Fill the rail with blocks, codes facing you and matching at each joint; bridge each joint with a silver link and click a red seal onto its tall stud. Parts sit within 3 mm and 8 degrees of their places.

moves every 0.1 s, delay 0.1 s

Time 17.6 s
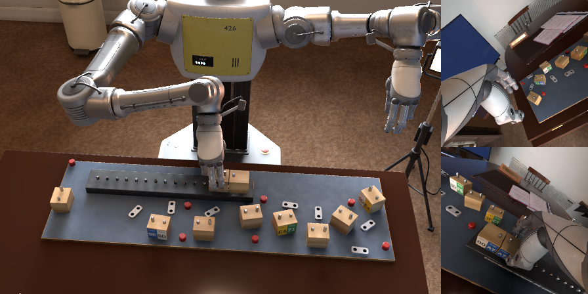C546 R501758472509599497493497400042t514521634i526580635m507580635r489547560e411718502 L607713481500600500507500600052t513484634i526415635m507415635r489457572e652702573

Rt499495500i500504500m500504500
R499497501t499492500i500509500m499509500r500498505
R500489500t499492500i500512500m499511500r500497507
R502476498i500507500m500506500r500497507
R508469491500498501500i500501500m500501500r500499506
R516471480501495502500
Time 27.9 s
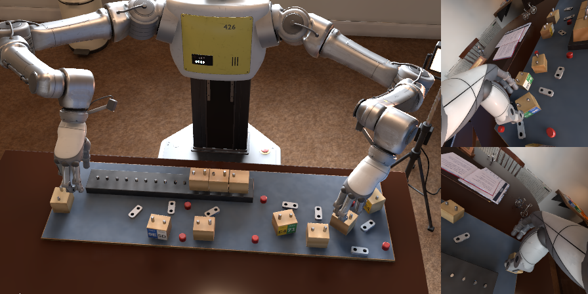C546 R415742458500600500483500402060t512512634i526589636m507589635r489543571e358702545 L583752443500600500567500574053t513484634i526415635m507415635r489457572e638730535

hold
L501512501
L501524501500501500500
L501527501
L500521501
L500511501
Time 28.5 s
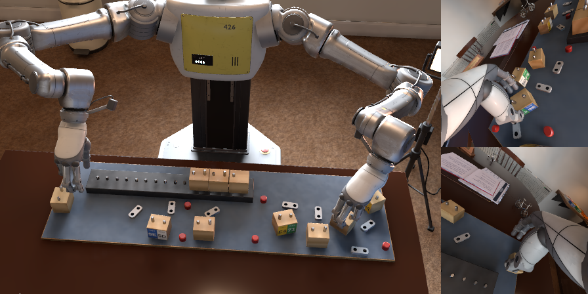C546 R415742458500600500483500402060t512512634i526589636m507589635r489543571e358702545 L583760443500600500567500574053t513484634i526415635m507415635r489457572e638734536

hold
L500499501
hold
Lt500498500i500502500m500502500
Lt501495500i500505500m500505500
L500500501i500505500
Lt501496500i500505500m500505500
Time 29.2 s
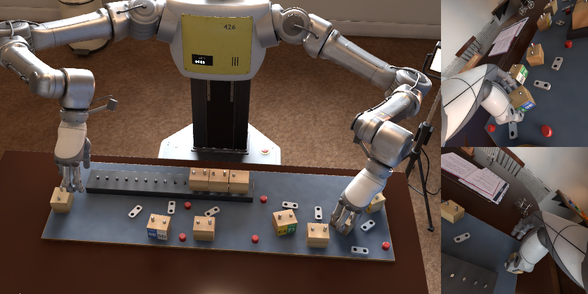C546 R415742458500600500483500402060t512512634i526589636m507589635r489543571e358702545 L583764443500600500567500574049t513482634i526417636m507417635r489457572e638735537

L499500501t501497501i500505500m500505500
Lt500501500i500505500m500505500
L500498501t500494499m500503499r500500499
L500495501t502475494i499510497m500510496r500500497
L500489501t504459486i498517494m500516493
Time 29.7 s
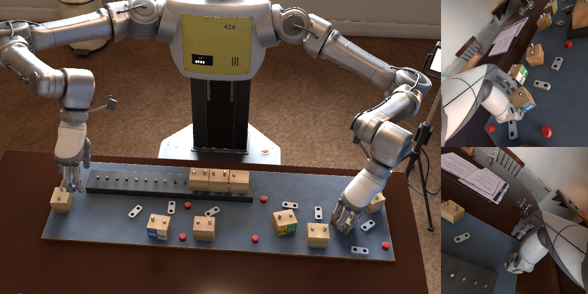C546 R415742458500600500483500402060t512512634i526589636m507589635r489543571e358702545 L583764443500600500567500574042t513481634i526423636m507423636r489457572e638735537

L499477501t505456483i497521493m499519492r500500497
L498465501t505456483i497523493m499521492r500500497
L493455503500498500500t505457484r500500497
L486450505500497500500t505457483r500500497
L474455509500496500500t505457483r500499497
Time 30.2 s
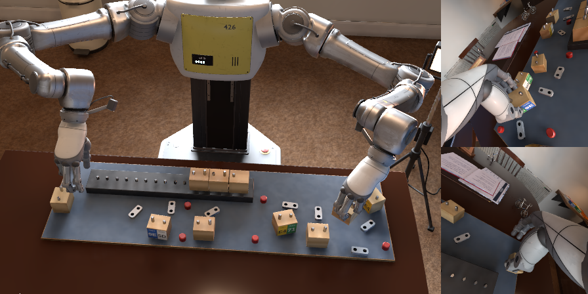C546 R415742458500600500483500402060t512512634i526589636m507589635r489543571e358702545 L582750444500600500567500575038t514477634i525423635m507423635r489457567e638729534

L464463511500494500500t505457483r500499497
L456473513500492500500t505457483r500499497
L451479514500491500500t505457483r500499497
L449485515500491500500t505457483
L448488516500492501500t505457483r500499498
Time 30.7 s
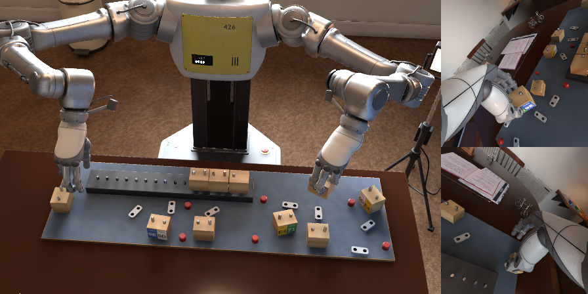C546 R415742458500600500483500402060t512512634i526589636m507589635r489543571e358702545 L562732449501600500557500582038t514477634i525423635m507423635r489455562e632722525

L449491516500492501500t504457483r500498499
L449493515500491501500t504457483
L448494515500491501500t504457483r500499500
L447495516500491500500t504457483
L448496516500491500500t504457483
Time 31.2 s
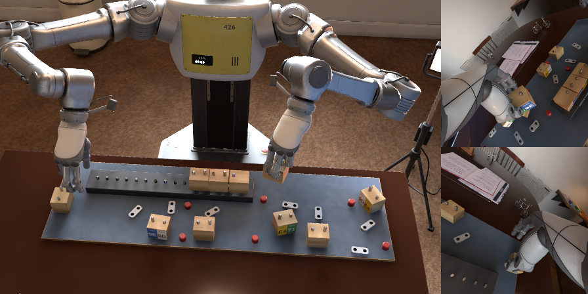C546 R415742458500600500483500402060t512512634i526589636m507589635r489543571e358702545 L534728457500600500542500591038t514477634i525423635m507423635r489453560e618720511

L448497516500491500500t504457483e458487473
R501499501 L448498516500491500500t504457483i498522494e460476477
L448498516500491501500t504457483e462467481
Re500502498 L449499516500491501500t504457483e460462485
L449502516500491501500t504457483e456463487
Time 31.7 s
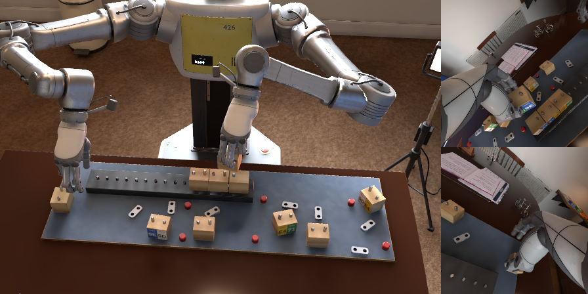C546 R415742458500600500483500402060t512512634i526589636m507589635r489543571e358701545 L506727465500600500526500597038t514477634i526423635m507423635r489453560e596709497

L449505515500491500500t504457483e451468489
L451506515500492501500t504457483e450471492
L458517514500493501500t504457483e457489493
L467529511500494501500t504457483e463506494
L482540506t504457483e478522495
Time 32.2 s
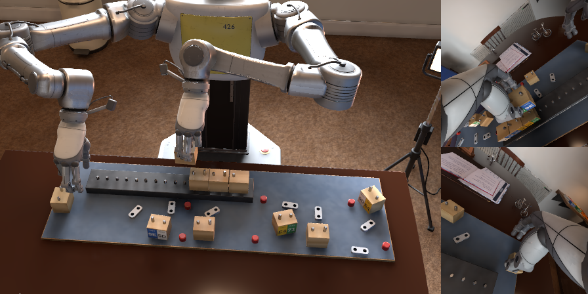C546 R414742458500600500483500402060t512512634i526589636m507589635r489543571e358702545 L479732473500600500510500599038t514477634i526423635m507423635r489453560e571694492

L495544502t504457483
L502539501t504457483
L502529501t504457483
L501515501t504457483
L501504501499499500500t504457483
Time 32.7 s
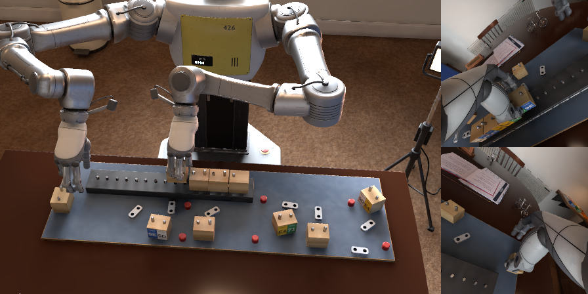C546 R415742458500600500483500402060t512512634i526589636m507589635r489543571e358703545 L474752474500600501508499600038t514477634i526423635m507423635r489453560e566706490

Lt504457483
L501499501500500500500t504457483
Lt504457483
L502500501t504457483
L503500501500500501500t504457483
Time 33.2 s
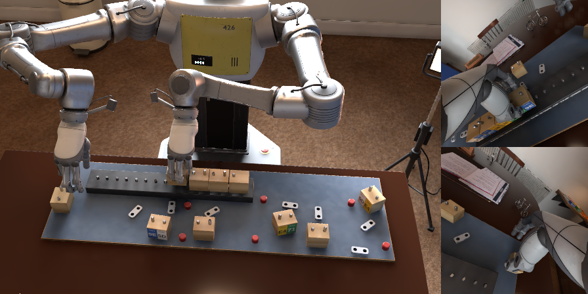C546 R415742458500600500483500402060t512512634i526589636m507589635r489543571e358703545 L474754474500600500507500600038t514477634i526423635m507423635r489453560e565707490

L504501500t504457483
L504501500500499502500t504457483
L503503501t504457483
L501506501t504457483
L500507501t504457483
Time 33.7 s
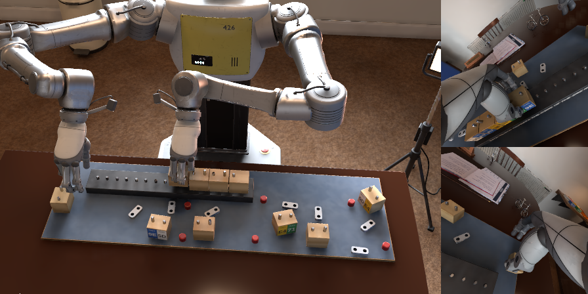C546 R415742458500600500483500402060t512512634i526589636m507589635r489543571e358703545 L475755474498600500506500600038t514477634i526423635m507423635r489453560e567708490

L501507501t504457483
L501504501t504457483
Lt504457483
Lt504457483
Lt504457483
Lt503467489i498517496m499516495
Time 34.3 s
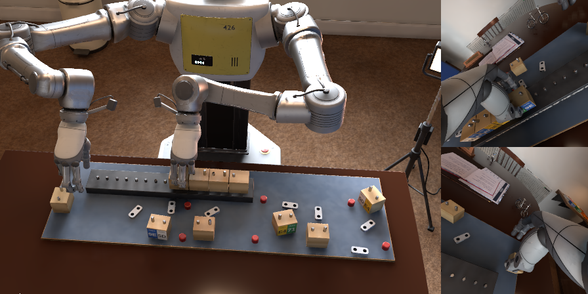C546 R415742458500600500483500402060t512512634i526589636m507589635r489543571e358703545 L475758473498600500506500600038t514477634i526423635m507423635r489453560e567710490

Lt501488498i499506499m500506499
Lt500501500i500499500m501500500
Lm500499500
hold
Lt500500499i500499500m499500500
L501499501t500502500i500498500m500498500
L501497501t499507500i500494500m500493500r500501503
R503499501 L502493501t499509500i500491499m500489499r500503507
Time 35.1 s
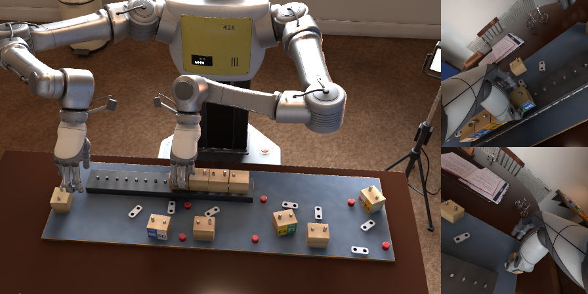C546 R415742458500600500483500402060t512512634i526589636m507589635r489543571e358703545 L475758474498600500506500600044t514479633i526420636m507420635r489453560e567710490

R511499497 L506479500499498500500t499507500i500492500m500491500r500503507
R522501492 L514464499500494500500i499496500m500497500r500502507e508473502
R534504487 L531460498500486500500e517452507
R542507484 L546464497500479499500r500500503e526440513
R547510482 L557473496500474499500t500499500e531440519
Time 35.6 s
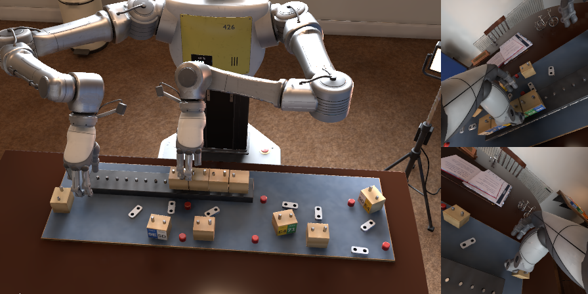C546 R423743454500600500483500402060t512512634i526589636m507589635r489543571e363704538 L482746473498600500496500600061t512488634i525411635m507411635r489456569e571698491

R547511482 L561482495500472499500r500500501e532448522
R547512482 L563490494501471499500e531461522
R546512482 L564495494501470499500e530470521
R544510482 L565499494501470499500e529477521
R541508484 L565501495500470499500e527482521
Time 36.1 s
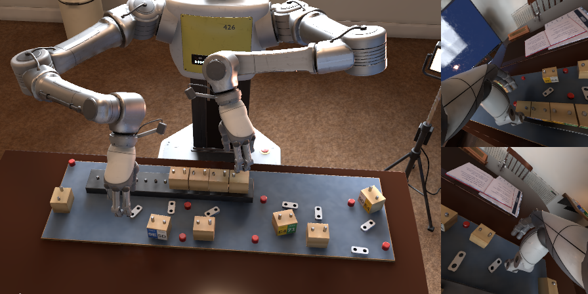C546 R448750444500600501483501402060t512512634i526589636m507589635r489543571e381708519 L513737470498600499448500585060t512487634i525411635m507411635r489456571e589674502

R534504487 L565503495500470499500e528490519
R524501491 L564504494501471499500e523490518
R512499496 L563506494501471499500e522493517
R503499500499500499500 L563507495500470498500e520494516
L563507495500470498500e518496515
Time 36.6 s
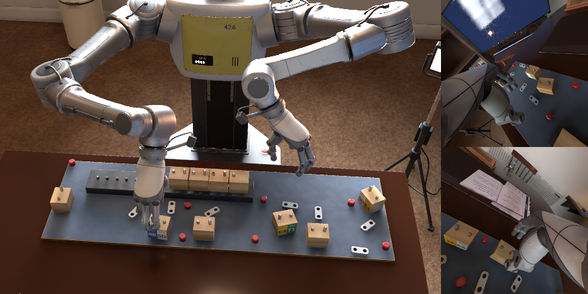C546 R463753438499600501483501402060t512512634i526589636m507589635r489543571e394709510 L548739466498600499411499546060t512487634i525411635m507411635r489456571e604666514

L564507494501470499500e519502513
L564508494501470499500e517504512
L564508494500470499500e513501511
L562505494500471499500e511503508
L559503495500473499500e511507505
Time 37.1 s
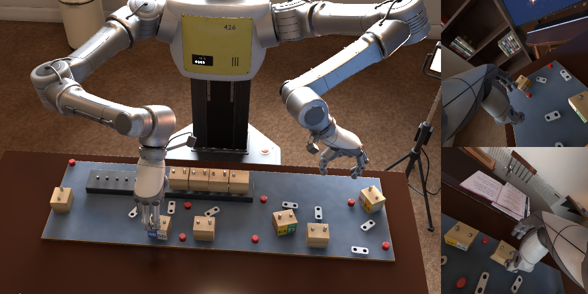C546 R463753438500600500482500402060t512512634i526589636m507589635r489543571e394710510 L581744463499600500400499492060t512487634i525411635m507411635r489456571e614666522

L549503497500478499500e508508502
L536502498500483498500
L519500499500491498500
L506499500500497499500
hold
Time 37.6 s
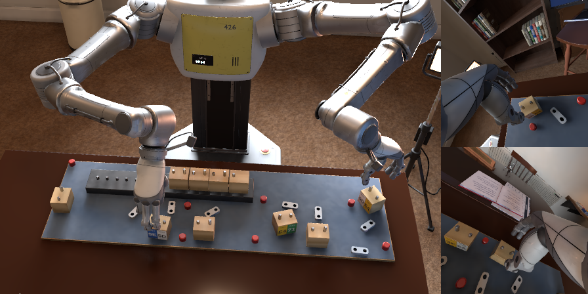C546 R463753438500600500482500402060t512512634i526589636m507589635r489543571e393710510 L604745461500600500409500458060t512487634i525411635m507411635r489456571e619668525

hold
L499499501
hold
hold
R499499501 L499499501
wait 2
R499513501
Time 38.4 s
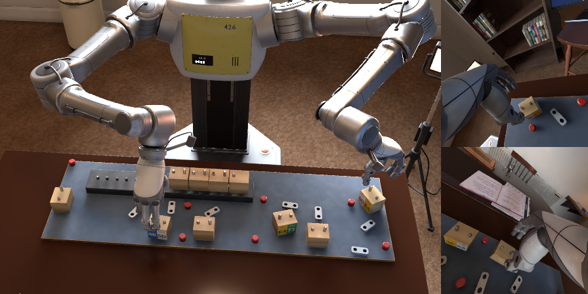C546 R463752438500600500482500402060t512512634i526589636m507589635r489543571e393710510 L604745461500600500410500457060t512487634i525411635m507411635r489456571e619668525

R499527501
R499530501
R499523501
R499512502 L499498501
R500503502
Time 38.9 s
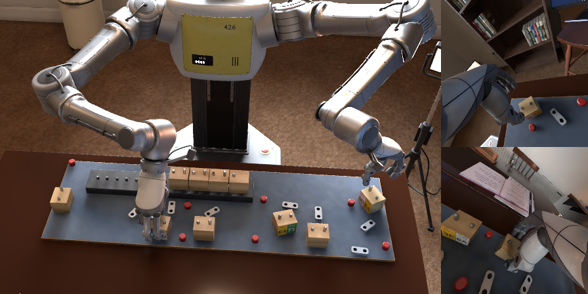C546 R463764438500600500482500402060t512512634i526589636m507589635r489543571e393715510 L604745460500600500410500457060t512487634i525411635m507411635r489456571e619668525

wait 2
Rt501504500i500497500m500497500
R499500501t501505500i500495500m500495500
Rt501505500i500495500
R500501501t501504500i500495500m500495500
Rt501504500i500495500m500495500
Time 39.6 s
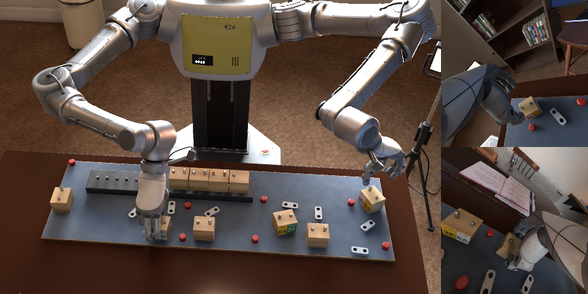C546 R463765438500600500482500402052t513517634i526584636m506585635r489543571e393716510 L604745460500600500410500457060t512487634i525411635m507411635r489456571e619668525

R499500501i500495500
R499499501t501503500i500495500m500496500
R499498501t501503500i500495500m500496500
R500494501t500499500i500499500m500496500
R500489502500502500500m500495500
